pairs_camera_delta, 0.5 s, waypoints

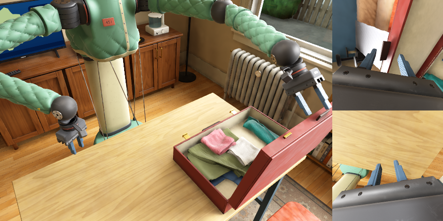R -364 153 992, -1 78 63, -45 56 -70, 33. L 488 -6 785, 43 89 -12, -36 30 88, 58. Base. Camera 939, 1 -78 -63

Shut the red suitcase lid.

R: position x=+0 y=+0 z=+0 | L: position x=+11 y=+24 z=-3 rotation rx=+0.0 ry=+0.0 rz=-0.1 | base forward=+0 left=+0 turn_left=+0.0
